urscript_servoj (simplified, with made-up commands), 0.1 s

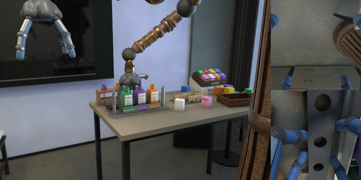R joints 47 57 -119 67 70 -55 -63, 619 -302 26, -7 5 -100, -12 99 6, 78, tips 0 -36 179, 68 0 179, 1 61 179, -41 0 179. L joints -50 57 86 104 -58 -101 48, 651 265 360, 0 0 -100, 13 -99 0, 195, tips 0 110 179, 110 0 179, 0 -110 179, -110 0 179. Torso joints 652. Base. Camera -4 834 418, 45 -86 -24, -89 -46 0
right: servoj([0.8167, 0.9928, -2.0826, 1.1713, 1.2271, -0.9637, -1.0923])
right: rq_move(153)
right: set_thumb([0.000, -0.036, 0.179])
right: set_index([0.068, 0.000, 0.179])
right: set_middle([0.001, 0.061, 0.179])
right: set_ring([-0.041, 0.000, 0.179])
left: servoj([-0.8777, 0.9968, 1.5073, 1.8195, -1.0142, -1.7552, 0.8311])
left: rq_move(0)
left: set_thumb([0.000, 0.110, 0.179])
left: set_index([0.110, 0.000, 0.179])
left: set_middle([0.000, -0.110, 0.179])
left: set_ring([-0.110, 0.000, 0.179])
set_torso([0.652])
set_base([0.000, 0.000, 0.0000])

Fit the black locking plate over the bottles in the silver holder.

right: rq_move(179)
right: set_thumb([0.000, -0.027, 0.174])
right: set_index([0.049, 0.000, 0.176])
right: set_middle([0.001, 0.041, 0.174])
right: set_ring([-0.022, 0.000, 0.172])
set_base([0.000, 0.000, -0.0003])
